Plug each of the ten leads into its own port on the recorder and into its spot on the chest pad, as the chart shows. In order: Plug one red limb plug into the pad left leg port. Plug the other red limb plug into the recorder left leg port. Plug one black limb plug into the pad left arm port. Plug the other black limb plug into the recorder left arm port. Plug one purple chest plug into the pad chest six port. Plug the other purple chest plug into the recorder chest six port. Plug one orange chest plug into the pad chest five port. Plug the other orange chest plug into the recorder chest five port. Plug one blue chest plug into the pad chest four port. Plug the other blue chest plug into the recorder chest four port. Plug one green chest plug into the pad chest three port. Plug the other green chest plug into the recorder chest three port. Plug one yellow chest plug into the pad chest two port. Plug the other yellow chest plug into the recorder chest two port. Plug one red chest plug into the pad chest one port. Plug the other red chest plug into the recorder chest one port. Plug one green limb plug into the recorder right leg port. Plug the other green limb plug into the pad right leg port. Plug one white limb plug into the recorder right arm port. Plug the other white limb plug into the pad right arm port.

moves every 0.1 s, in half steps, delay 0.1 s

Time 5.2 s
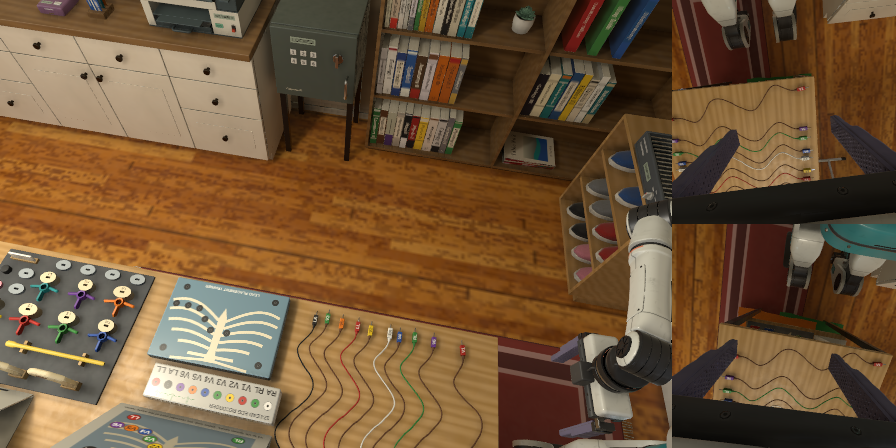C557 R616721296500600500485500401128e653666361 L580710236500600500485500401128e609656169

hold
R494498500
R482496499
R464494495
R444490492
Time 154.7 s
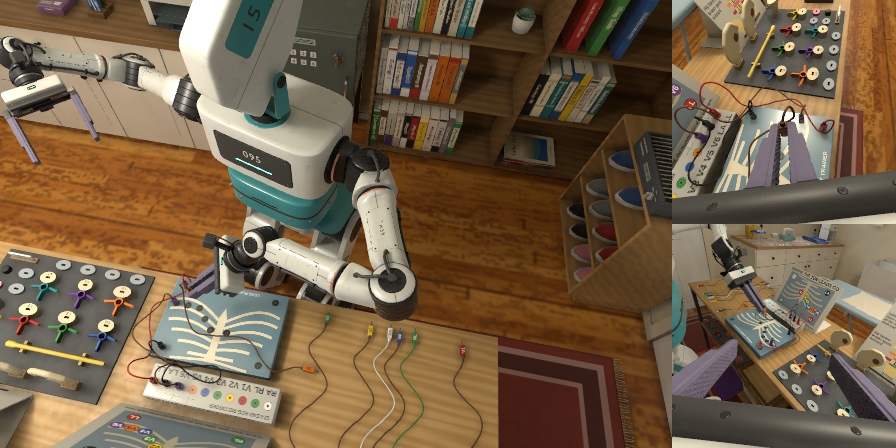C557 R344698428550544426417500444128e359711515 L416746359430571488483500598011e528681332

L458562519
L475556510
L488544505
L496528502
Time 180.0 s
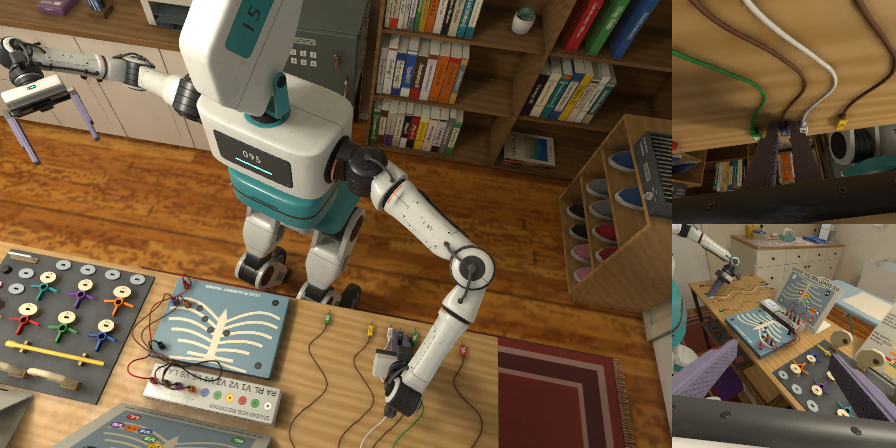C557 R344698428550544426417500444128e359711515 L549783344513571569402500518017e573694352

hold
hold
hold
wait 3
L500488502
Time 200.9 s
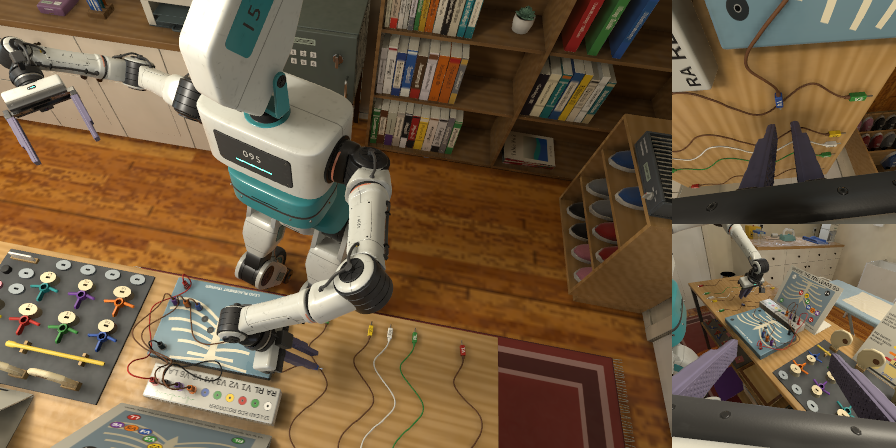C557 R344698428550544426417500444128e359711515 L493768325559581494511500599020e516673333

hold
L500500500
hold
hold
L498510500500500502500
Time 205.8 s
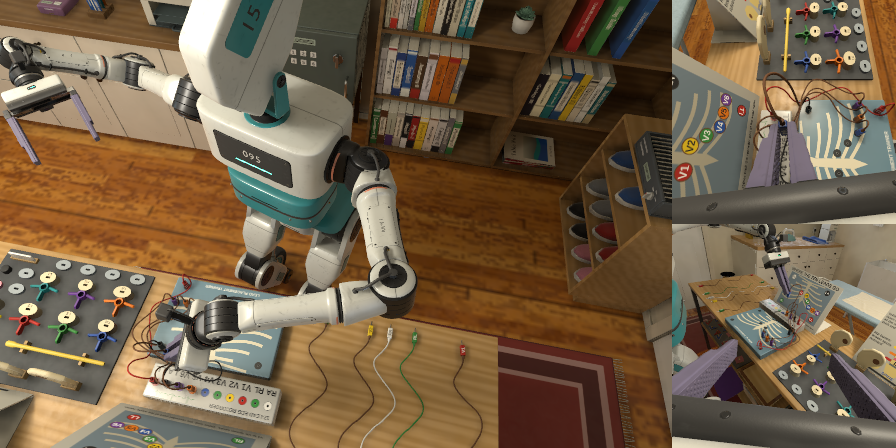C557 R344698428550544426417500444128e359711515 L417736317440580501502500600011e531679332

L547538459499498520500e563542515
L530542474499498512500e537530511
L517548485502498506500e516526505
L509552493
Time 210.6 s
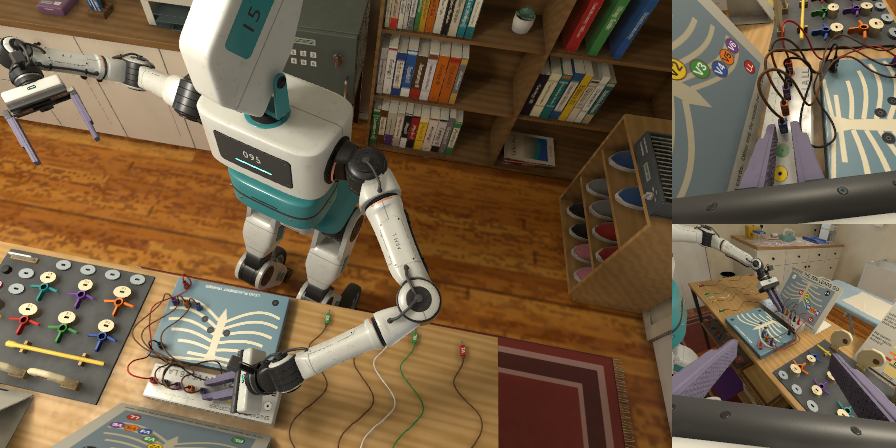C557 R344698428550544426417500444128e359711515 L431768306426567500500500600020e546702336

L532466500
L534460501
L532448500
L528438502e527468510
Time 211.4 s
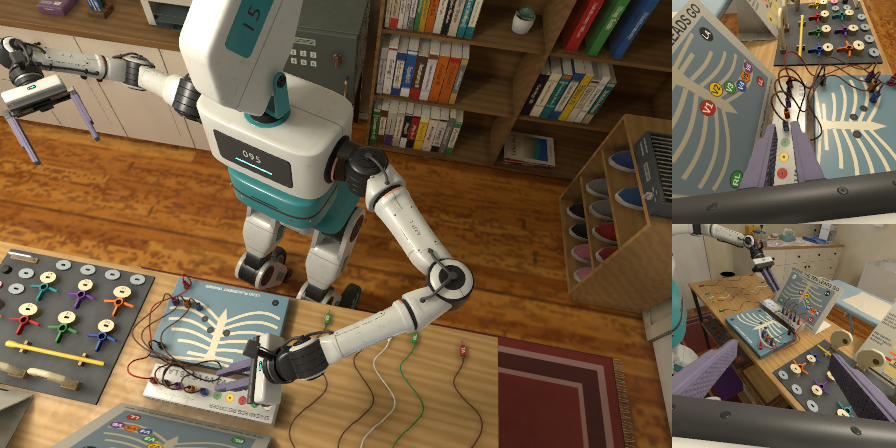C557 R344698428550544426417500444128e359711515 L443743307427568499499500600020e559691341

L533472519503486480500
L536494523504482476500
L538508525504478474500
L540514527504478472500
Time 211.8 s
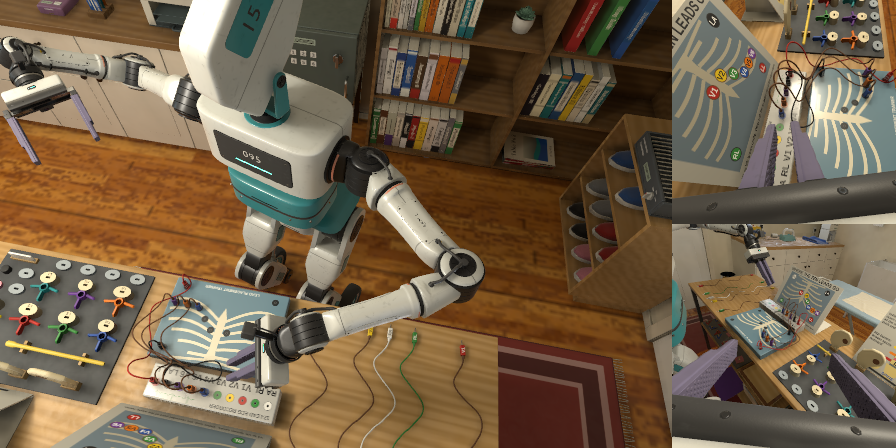C557 R344698428550544426417500444128e359711515 L450738311438578492487500599020e562685343

L542514529506478472500
L542512531508476473500
L544514531508476473500e490476497
L544514531510478473500
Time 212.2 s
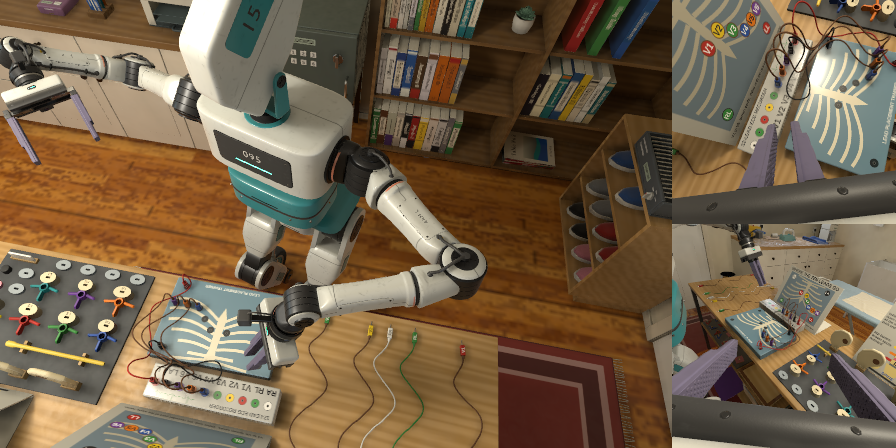C557 R344698428550544426417500444128e359711515 L460741318457590487469500595020e562681343

L544512531512478475500
L544512533512478475500
L542512533512478473500
L542514533514476475500
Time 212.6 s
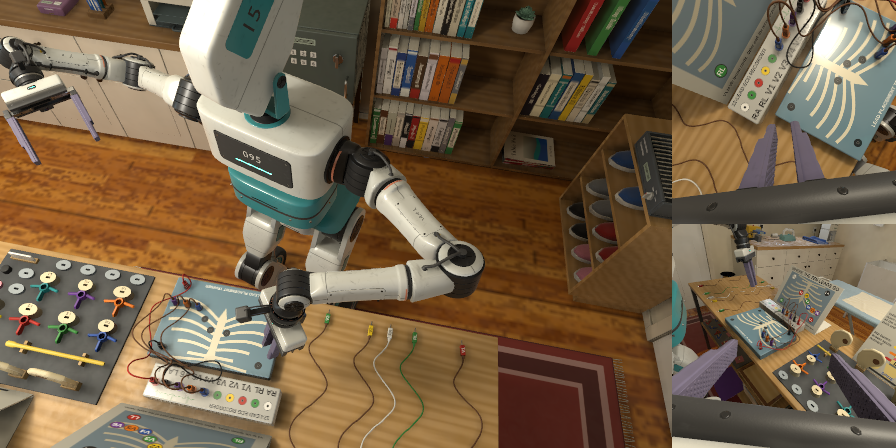C557 R344698428550544426417500444128e359711515 L469743325478597488453500588020e559677342

L540516533516476475500
L540518533516478477500
L538520533518478477500
L537522535520478477500e484496493
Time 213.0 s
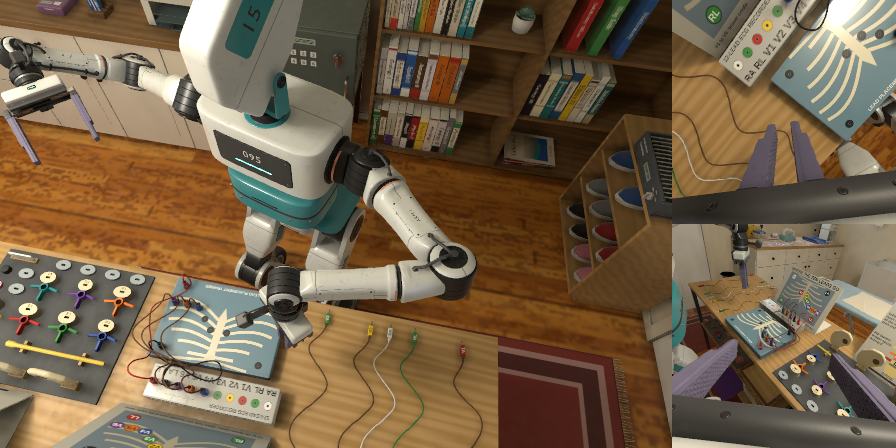C557 R344698428550544426417500444128e359711515 L478747332497600498438500579020e555675341

L537522535520478479500e486494495
L537520535520478479500e492502495
L535520535519478481500
L535520535521476482500
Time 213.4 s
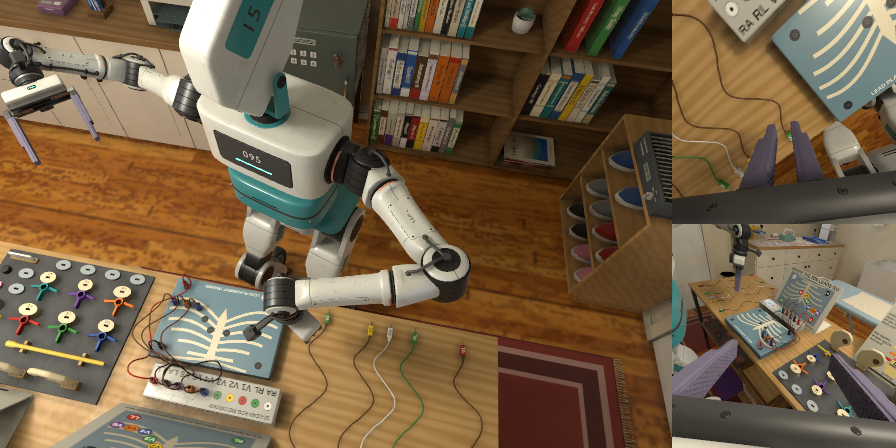C557 R344698428550544426417500444128e359711515 L486752340511598513426500567020e553675339

L535520535523476484500
L533520535523478484500
L533518537523478484500
L531518536523478486500
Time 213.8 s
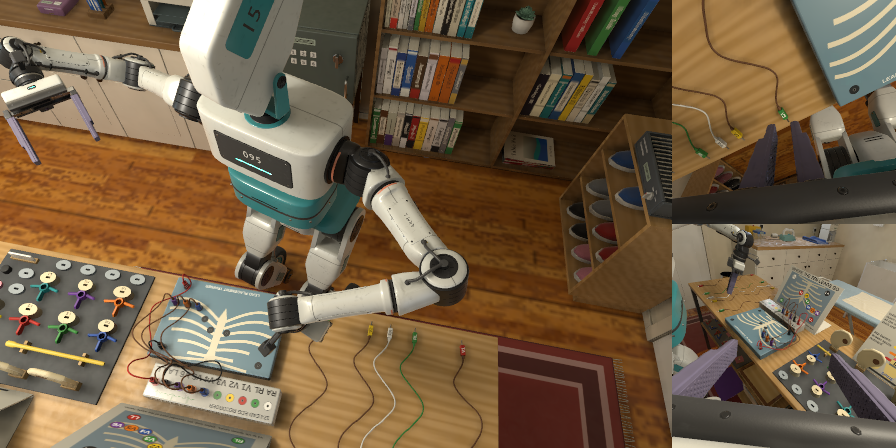C557 R344698428550544426417500444128e359711515 L494756347520593532415499553020e553678339

L530520532523478488500
L526522530525478488500
L518528523527476490500
L511532517525478492500
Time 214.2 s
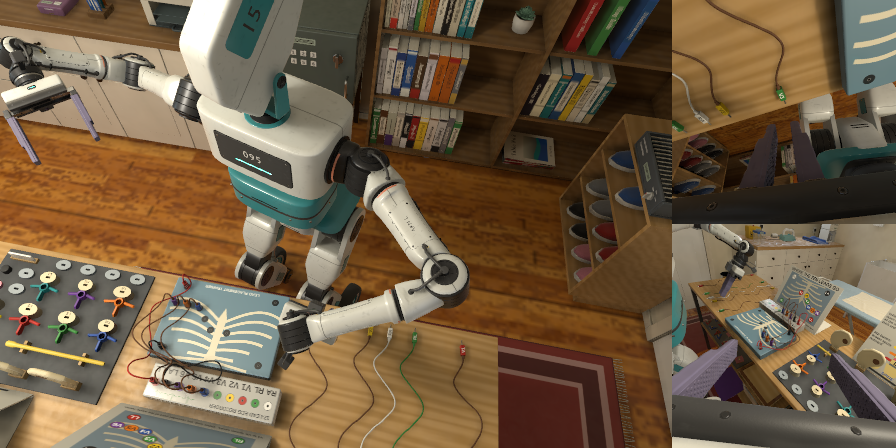C557 R344698428550544426417500444128e359711515 L500760354521583553407500537020e555683339

L503532510523480492500
L497530508521482494500
L498524504514488497500
L500514502508494499500
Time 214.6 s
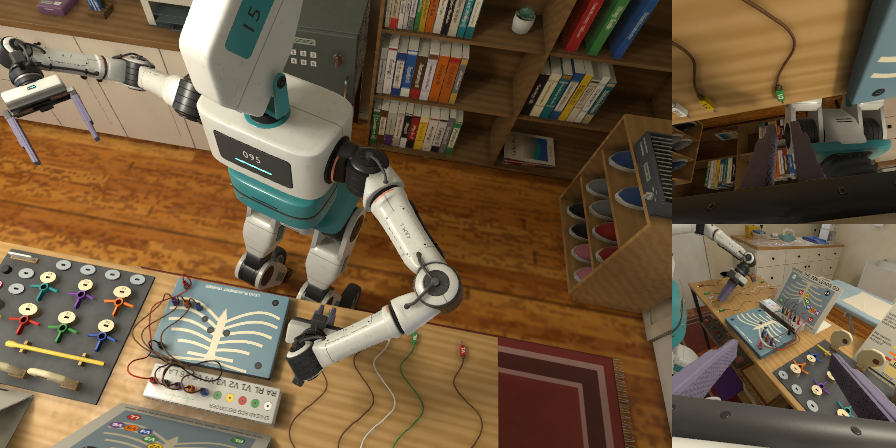C557 R344698428550544426417500444128e359711515 L501767357516571568403500523020e553689338

L500506502
L500502500500498500500
hold
hold
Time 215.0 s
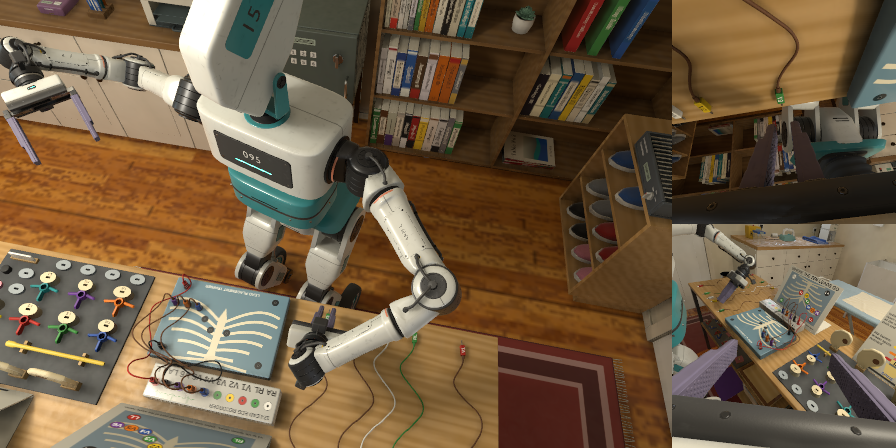C557 R344698428550544426417500444128e359711515 L500769357514569570402500521020e553690338

L500512498498500500500
L500526498e490500495
L500542500498500500500e486508495
L498548500496500500500
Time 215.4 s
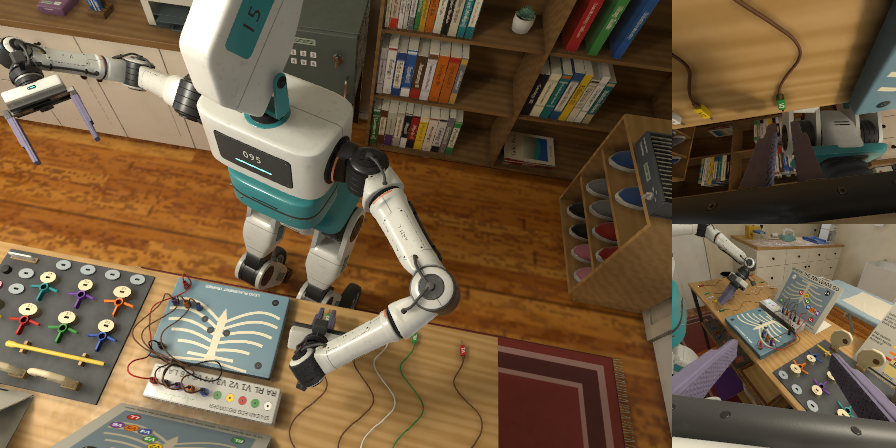C557 R344698428550544426417500444128e359711515 L501772357514570570402500520020e552691337

L498544500
L500534498
L500522498
L500514500
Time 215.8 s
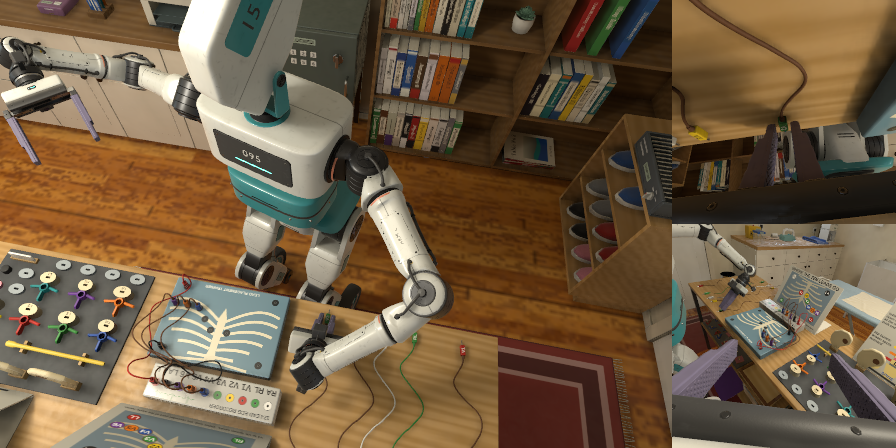C557 R344698428550544426417500444128e360710515 L500781356515571569402500520020e549694337

L500508500
hold
hold
L500500500498500500480
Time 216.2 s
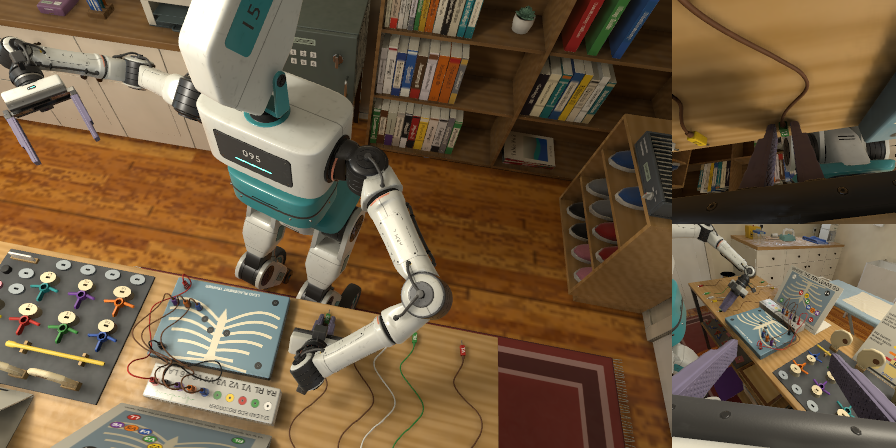C557 R344698428550544426417500444128e359710515 L500783356515571569402500520020e549695337

hold
L500500500500500500500
hold
hold
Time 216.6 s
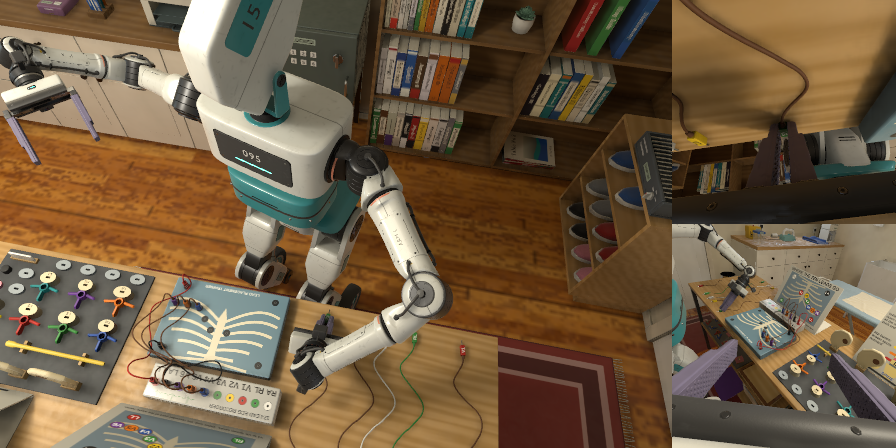C557 R344698428550544426417500444128e359710515 L500783356515571568402500520011e549695337

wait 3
L502488504
L501472508
L501450510
L503430514
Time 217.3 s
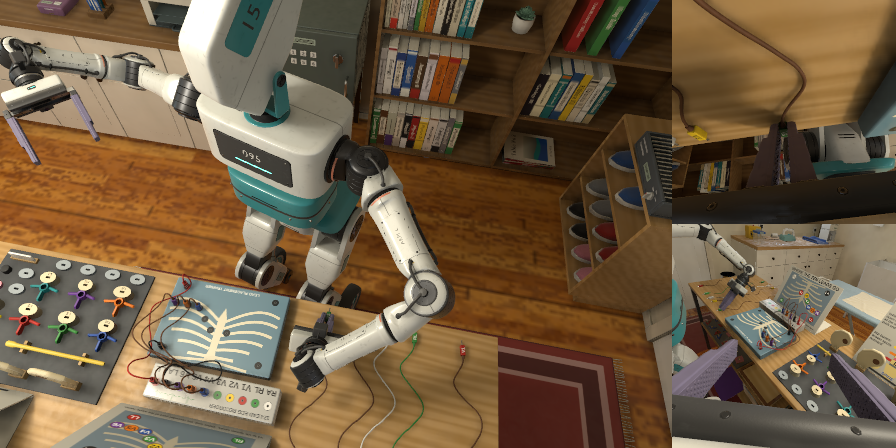C557 R344698428550544426417500444128e359710515 L501780357515572568402500520011e550694337

L505414510496502502500
L506406500490506503500
L505404484484510505500
L506406472478512504500e525452518
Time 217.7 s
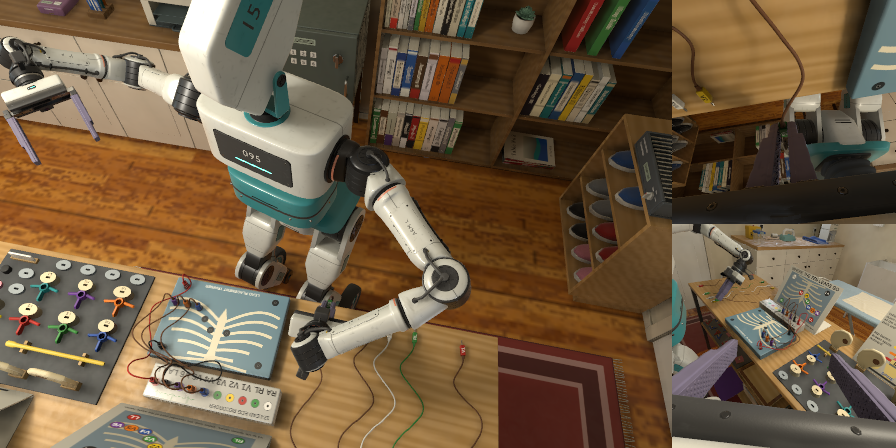C557 R344698428550544426417500444128e359710515 L501762359514575564402500522011e558686340

L507408462473514506500
L505406456471514508500
L503406454469514510500
L503408454469514512500
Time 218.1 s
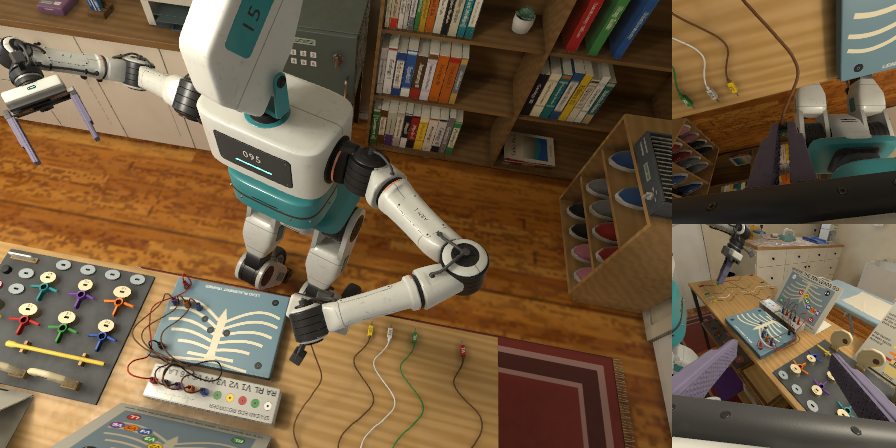C557 R344698428550544426417500444128e359711515 L503741351515587546405500531011e563677345

L503406456469516512500
L503404458471516512500
L503404460471514514500e511468519
L503402460471514514500e511468519
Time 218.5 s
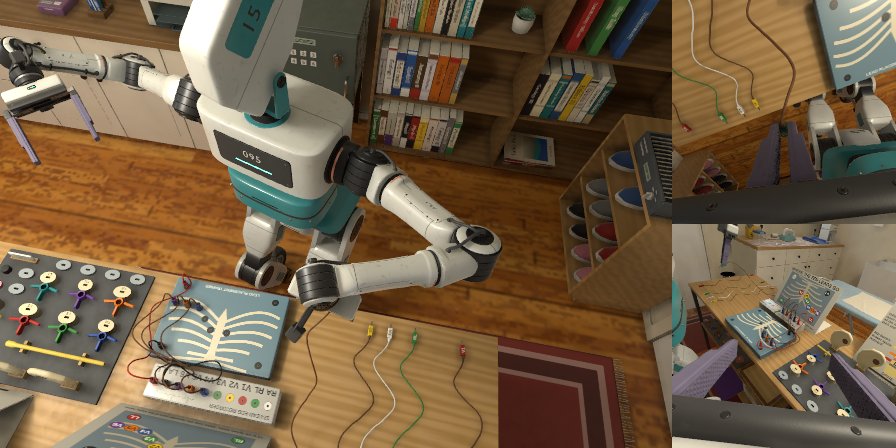C557 R344698428550544426417500444128e359711515 L503720341510597523409500542011e566671348

L503402462471514514500e509472517
L503402464471514516500
L503400466471516518500
L503400466473516518500e510472523
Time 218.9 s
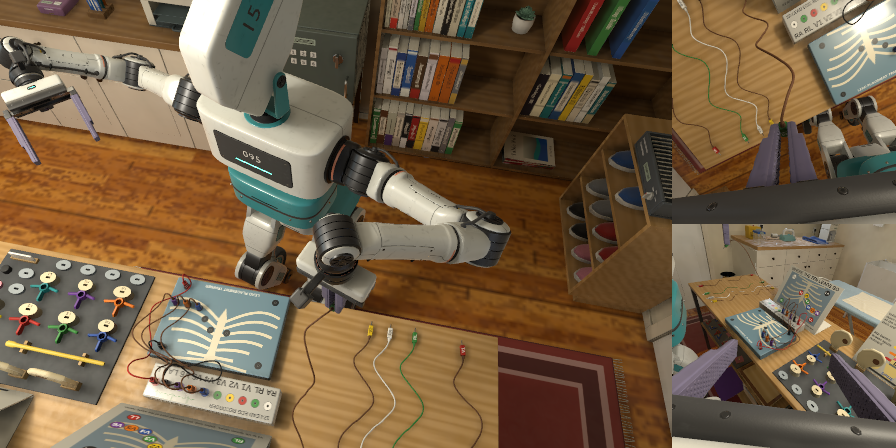C557 R344698428550544426417500444128e359711515 L504701334501600503414500550011e569665352

L503400464473514518500e508468525
L501398466472514520500e505474518
L502402470472514520500e505484514
L506412474474514520500e507490513
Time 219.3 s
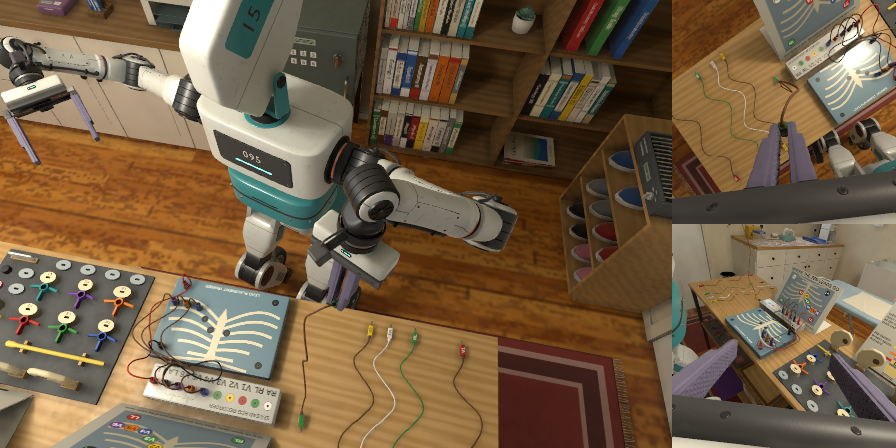C557 R344698428550544426417500444128e359711515 L504676325484597480421499561011e570659357

L511432485477512518500
L516454495481508515500
L518478503487506511500
L514494507493504508500
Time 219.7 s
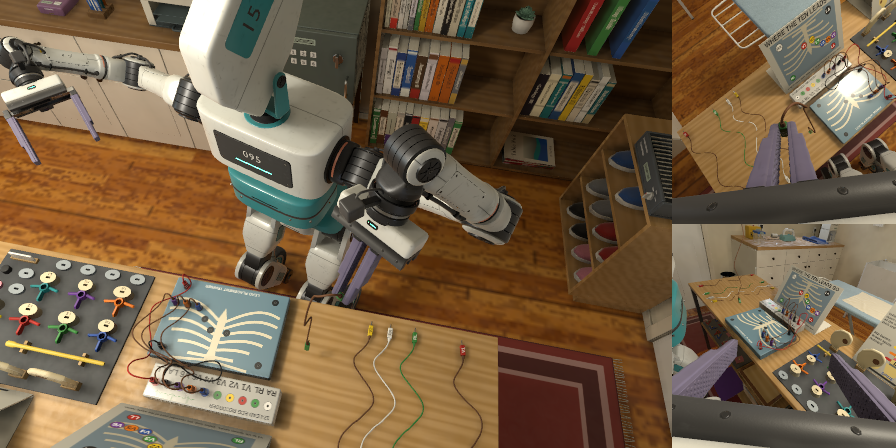C557 R344698428550544426417500444128e359711515 L507661322469589466427500568011e573659360

L508500507
L502500502
hold
hold
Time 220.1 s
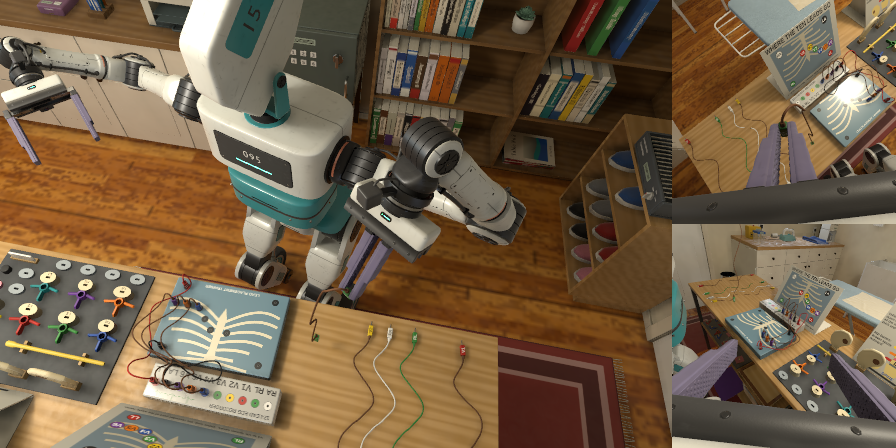C557 R344698428550544426417500444128e359711515 L509660323465587464428500570011e576661361

hold
hold
hold
hold
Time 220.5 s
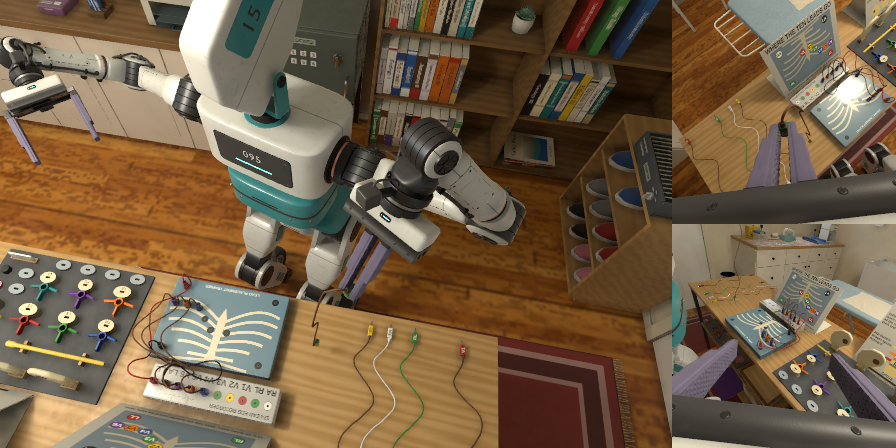C557 R344698428550544426417500444128e359711515 L509660323465587464428500570011e575661361

hold
hold
hold
hold
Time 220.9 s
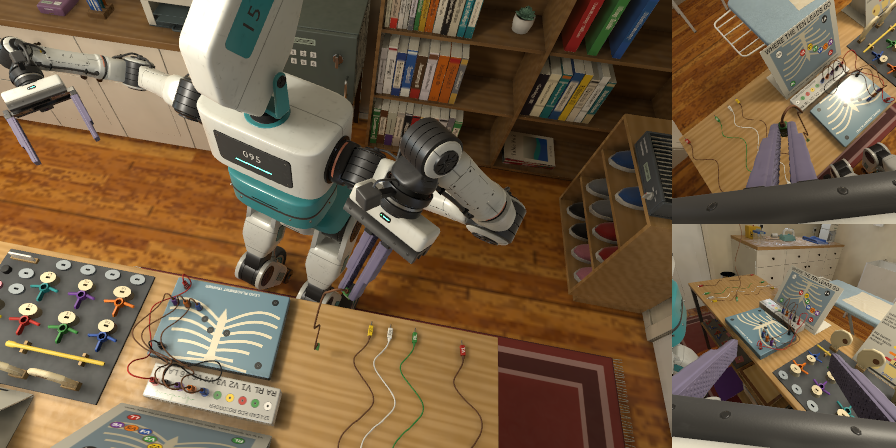C557 R344698428550544426417500444128e359711515 L509660323465587464428500570011e575661361

hold
hold
hold
hold
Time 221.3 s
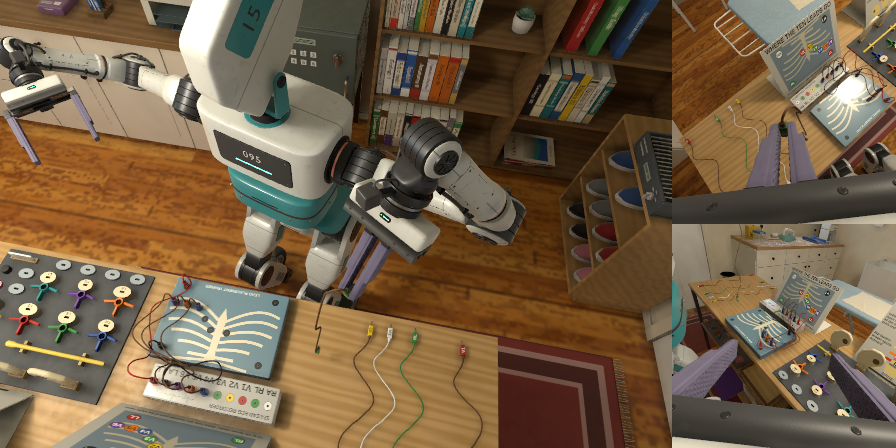C557 R344698428550544426417500444128e359711515 L509660323465587464428500570011e575661361

hold
hold
hold
hold
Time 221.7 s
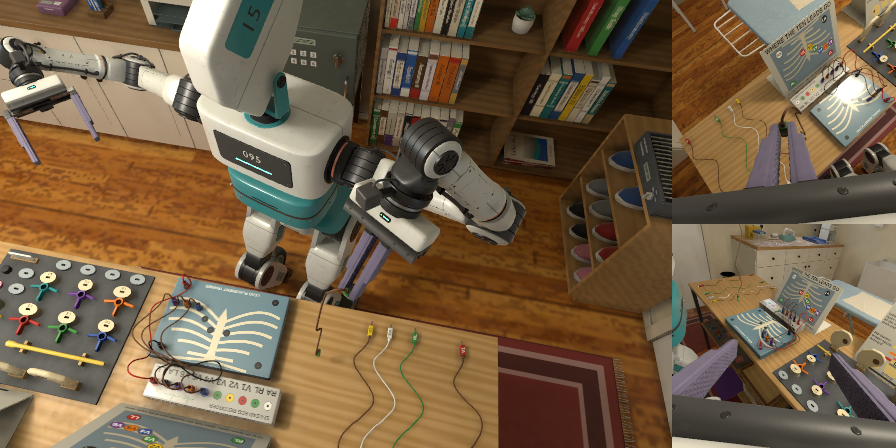C557 R344698428550544426417500444128e359711515 L509660323465587464428500570011e575661361

hold
hold
hold
hold
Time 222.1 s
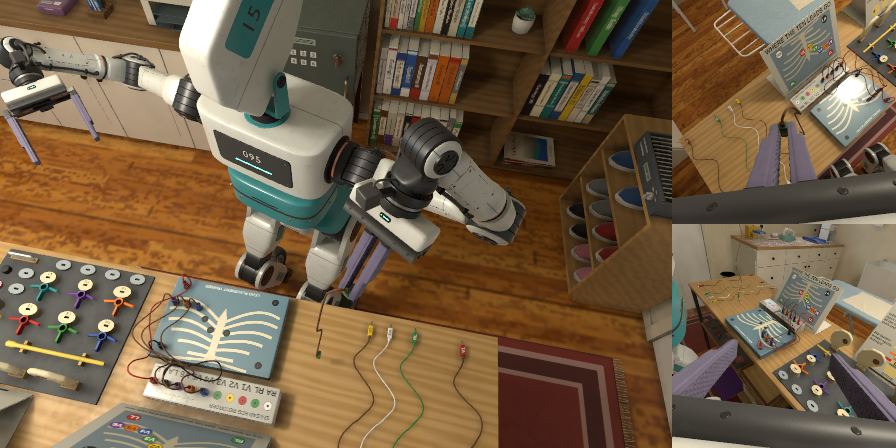C557 R344698428550544426417500444128e359711515 L509660323465587464428500570011e575661361

hold
hold
hold
hold
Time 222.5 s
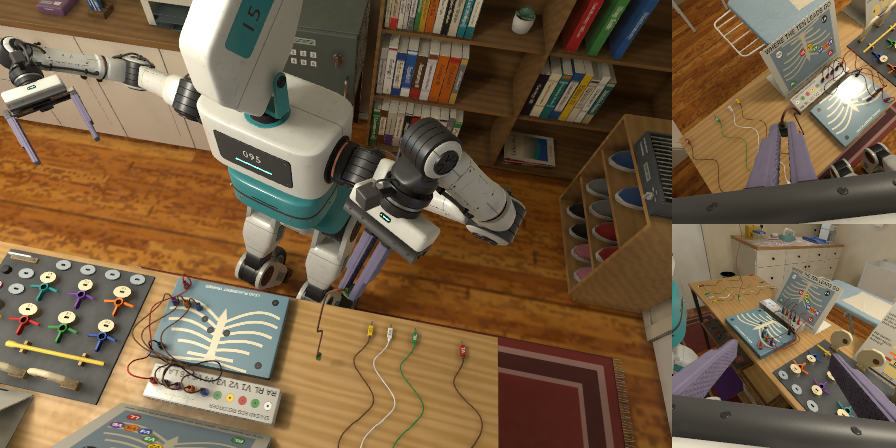C557 R344698428550544426417500444128e359711515 L509660323465587464428500570011e575661361

hold
hold
hold
hold
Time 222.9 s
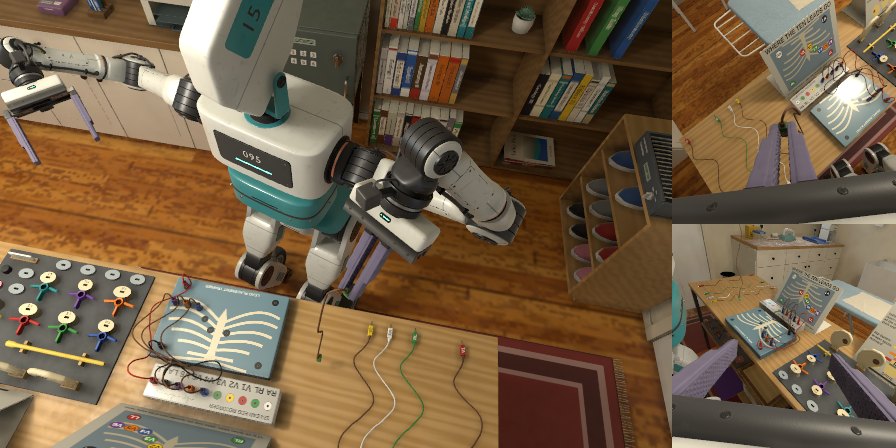C557 R344698428550544426417500444128e359711515 L509660323465587464428500570011e575661361

hold
hold
hold
hold
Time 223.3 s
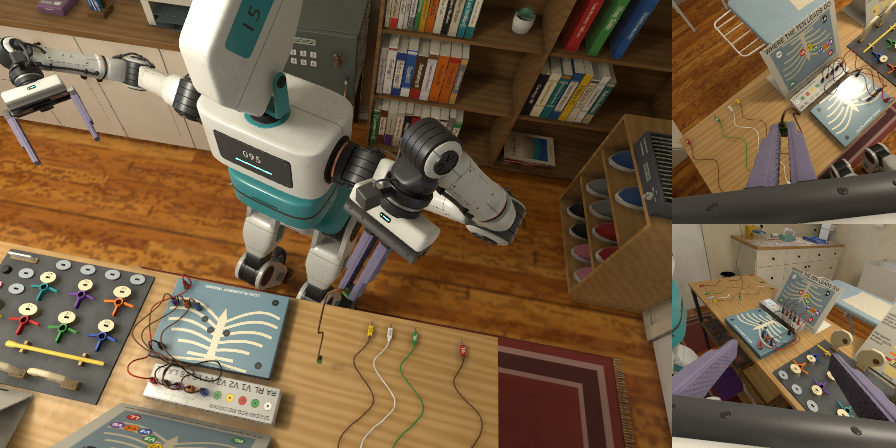C557 R344698428550544426417500444128e359711515 L509660323465587464428500570011e575661361

hold
hold
hold
hold
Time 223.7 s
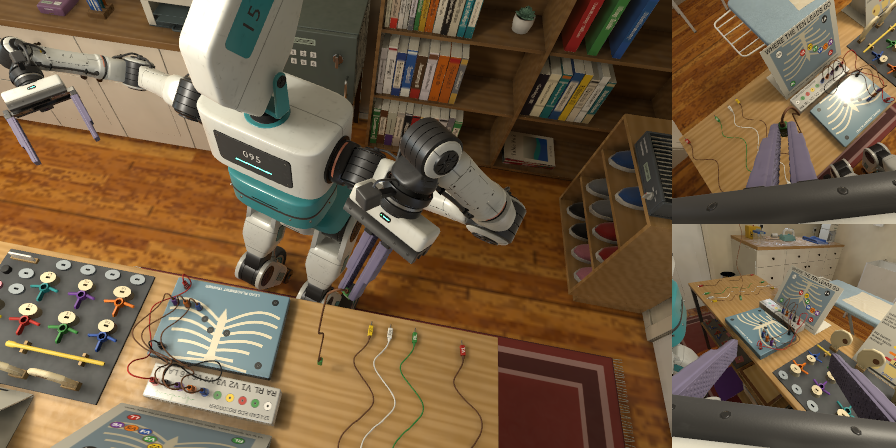C557 R344698428550544426417500444128e359711515 L509660323465587464428500570011e575661361

hold
hold
hold
hold
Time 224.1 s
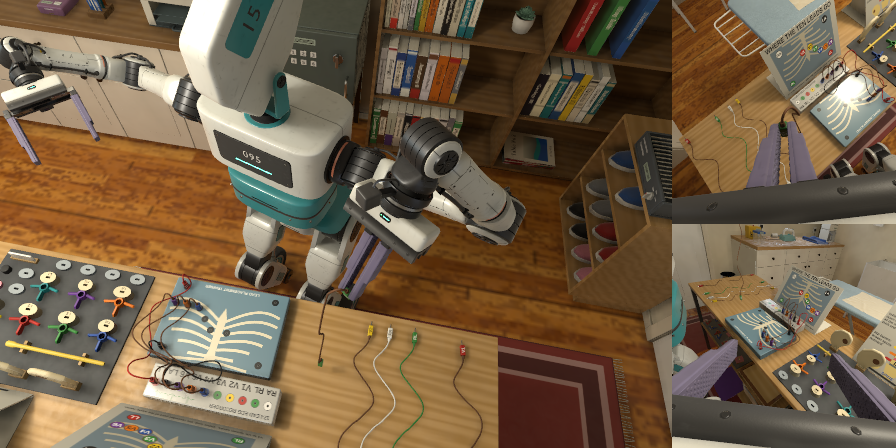C557 R344698428550544426417500444128e359711515 L509660323465587464428500570011e575661361

hold
hold
hold
hold
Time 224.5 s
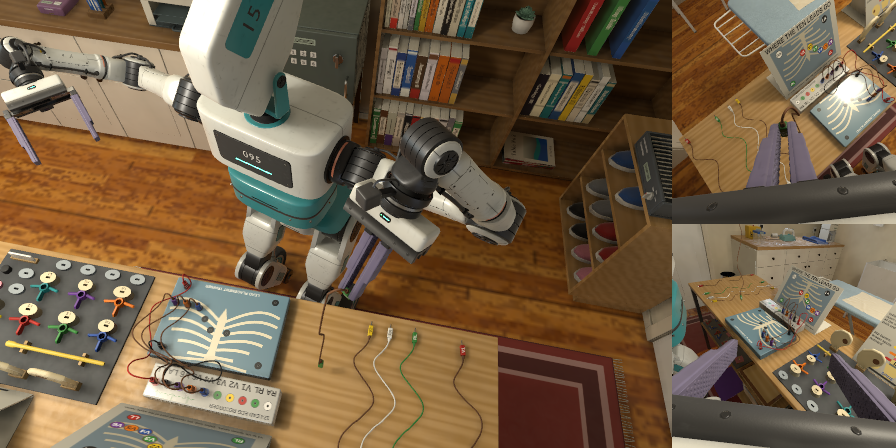C557 R344698428550544426417500444128e359711515 L509660323465587464428500570011e575661361

hold
hold
hold
hold
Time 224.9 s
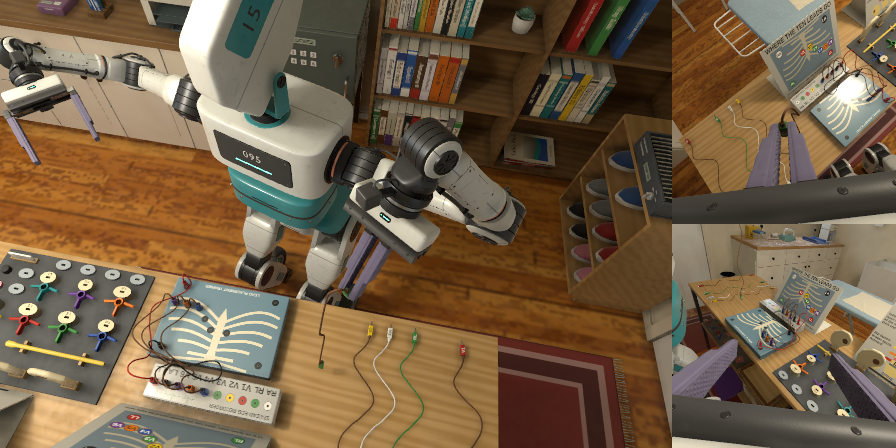C557 R344698428550544426417500444128e359711515 L509660323465587464428500570011e575661361

hold
hold
hold
L490508501498504500500
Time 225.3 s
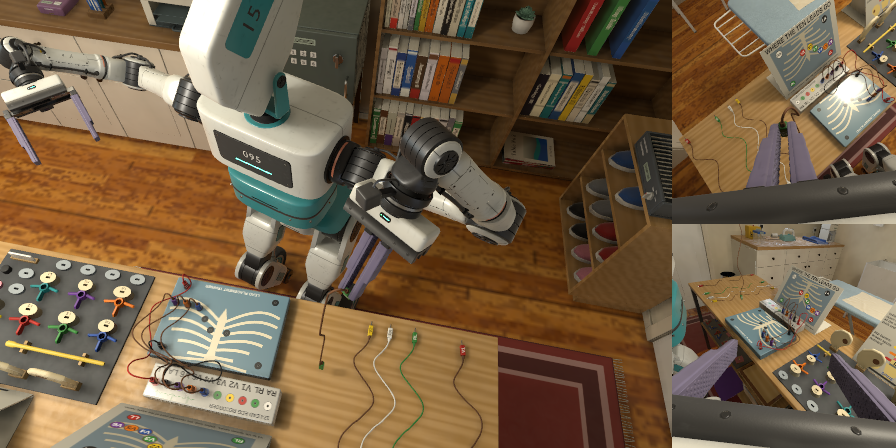C557 R344698428550544426417500444128e359711515 L509660323465587464428500570011e575661361

L480518502498506502500
L464534503498510504500
L447550506496516506500
L431562507495520508500
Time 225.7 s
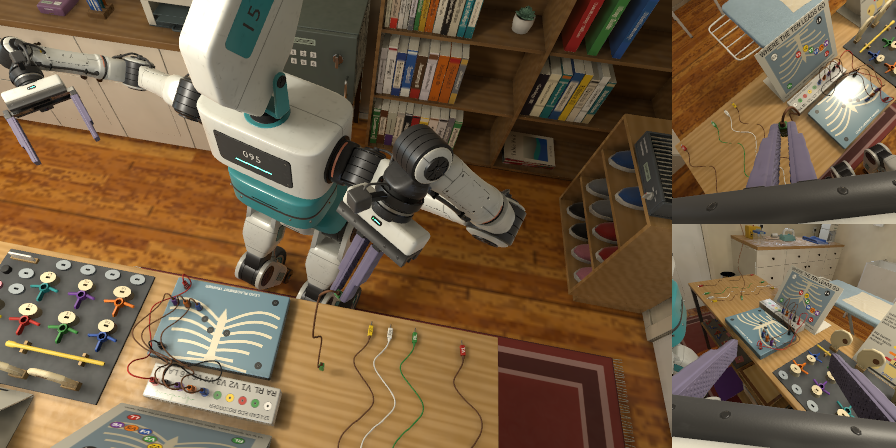C557 R344698428550544426417500444128e359711515 L504664323463586465431500573011e576663360

L423568508495522508500
L421572510495522510500
L421572512495522510500
L423572516495524510500e504518498
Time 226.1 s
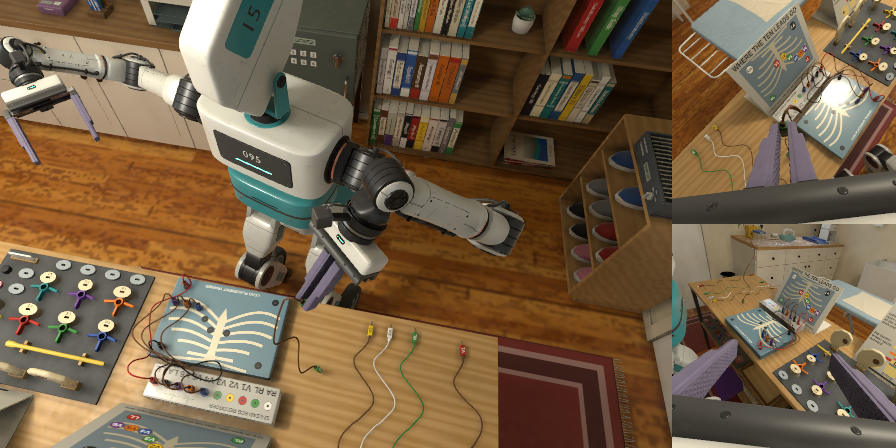C557 R344698428550544426417500444128e359711515 L488679325453582468443500582011e578669359

L424572520495524510500
L426570527495522512500
L427570531495522512500
L427570535495522510500
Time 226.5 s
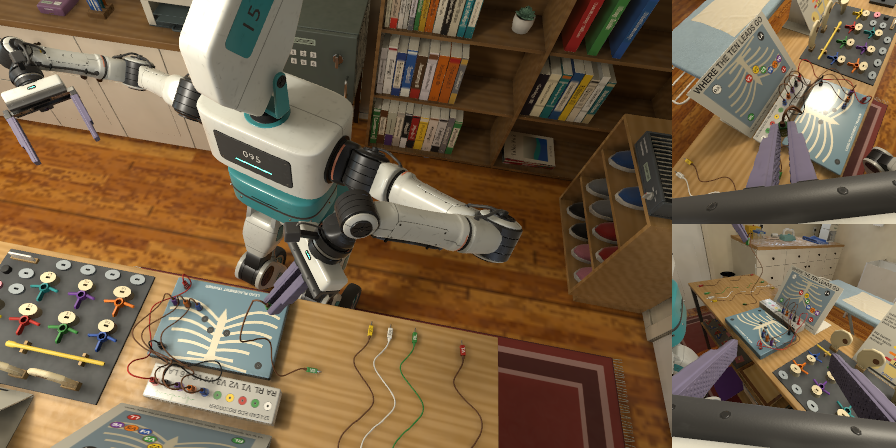C557 R344698428550544426417500444128e359711515 L472694330443578474458500591011e577673358

L427572535497522510500
L427572535497522510500
L429572535497520510500e472500474
L431574533497516508500
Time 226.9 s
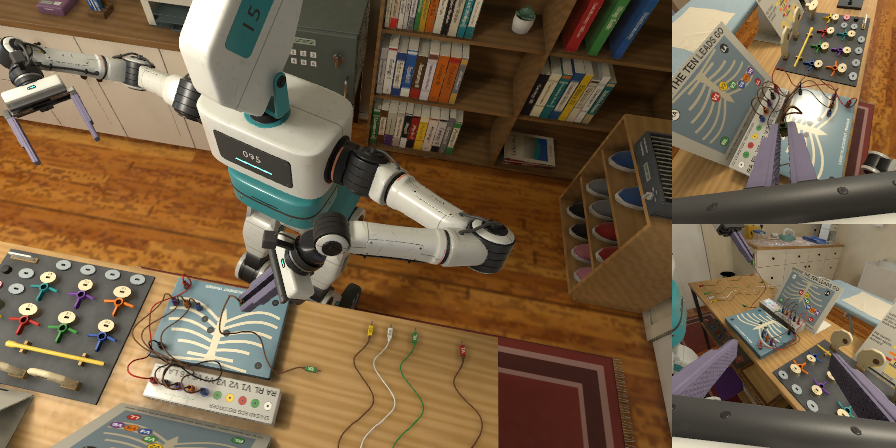C557 R344698428550544426417500444128e359711515 L456710337434573482474500597011e574675353

L434576529498512506500
L438580527
L440580526500502502500
L442580526
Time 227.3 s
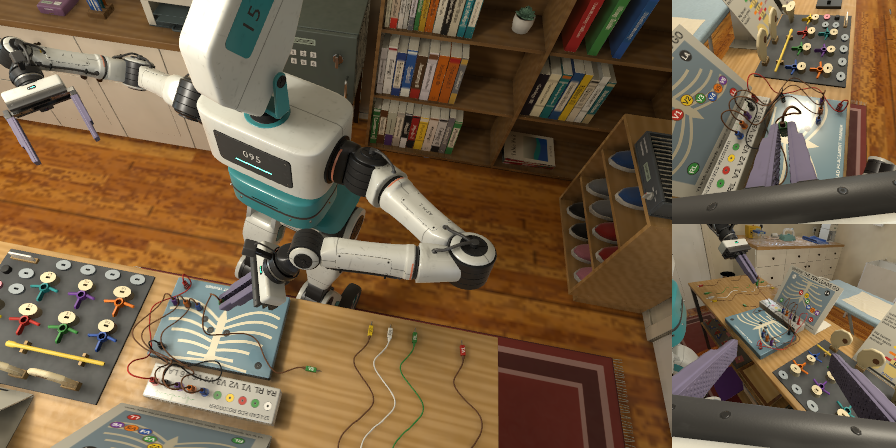C557 R344698428550544426417500444128e359711515 L441727344430570487483501598011e563676345

L442580526e419526458
L442580526
L442578524
L450574518
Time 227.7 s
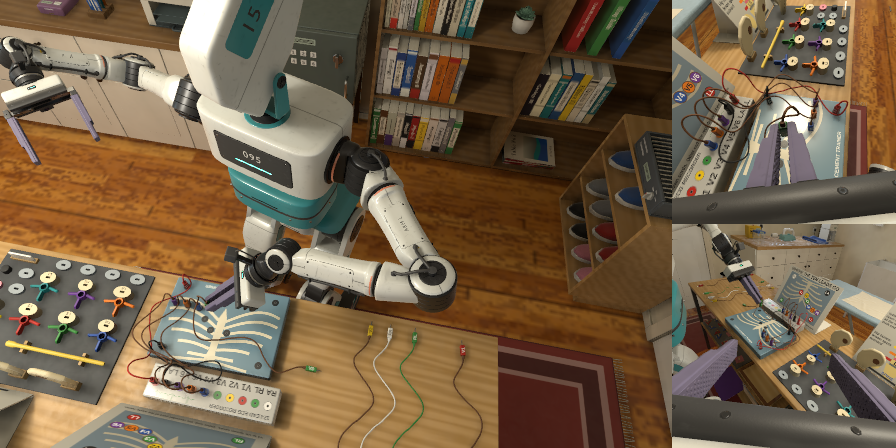C557 R344698428550544426417500444128e359711515 L429745350430570488483500599011e546682336

L463566515
L477554508e468538494
L488544503
L494532502
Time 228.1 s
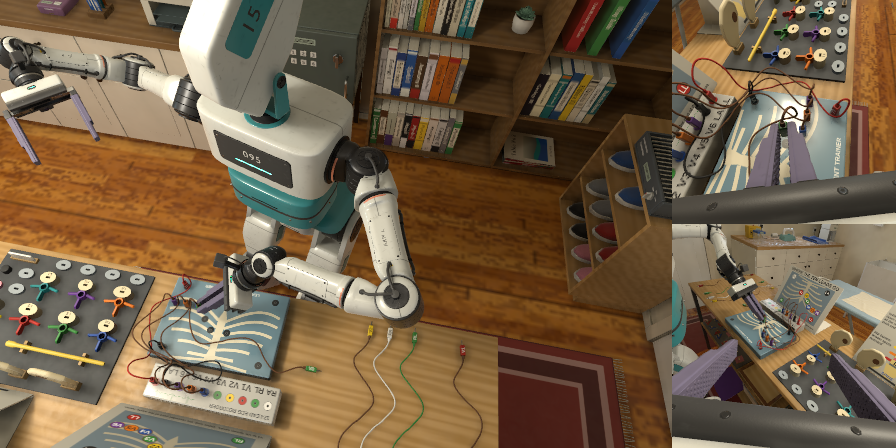C557 R344698428550544426417500444128e359711515 L420759354430570488483500599011e534693332

L500520500
hold
hold
hold
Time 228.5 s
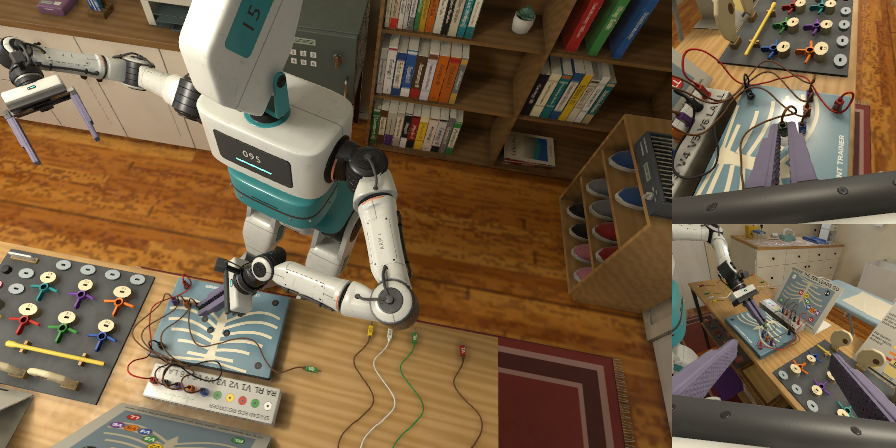C557 R344698428550544426417500444128e359711515 L420764354430570488483500599011e533696332

L500504498
L502510496500500502500
L504516496
L506518496502500504500
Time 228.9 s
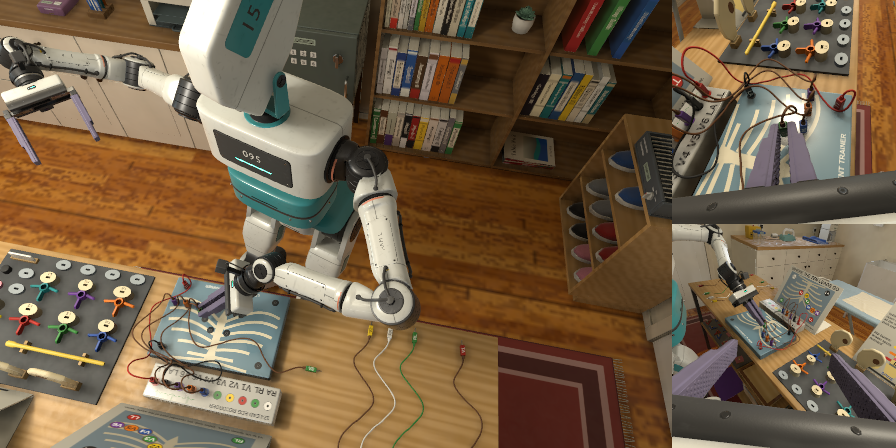C557 R344698428550544426417500444128e359711515 L420765354429570487483500599011e533697333

L502516496
L496512496
L494512500
L496512500
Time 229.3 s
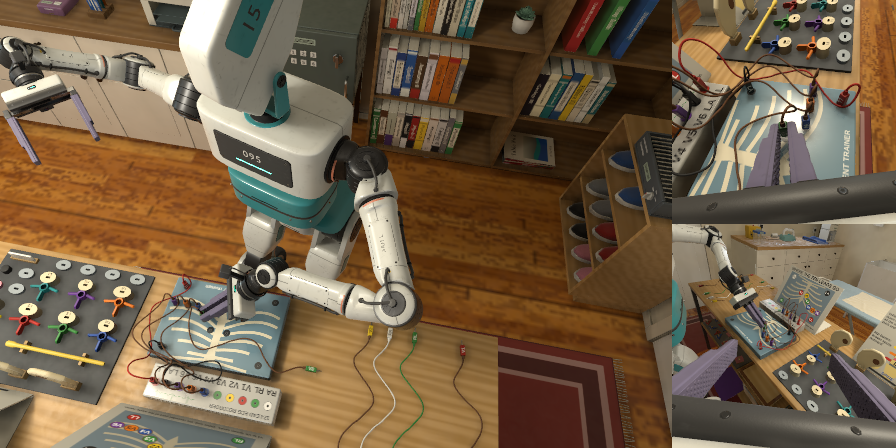C557 R344698428550544426417500444128e359711515 L420768353428569488483499599011e535700333

L498514500
L500518500
L500524500
L500526500e494512502
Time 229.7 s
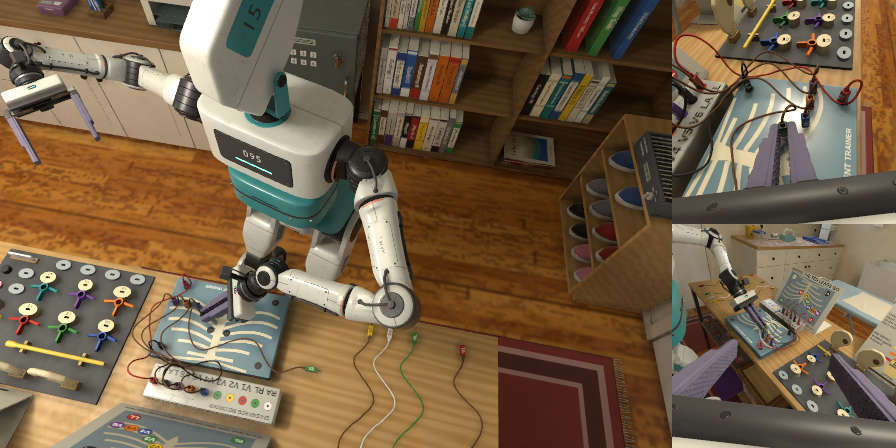C557 R344698428550544426417500444128e359711515 L420771353428568488483500599011e535703334

L500524498e494506500
L500526498
hold
hold
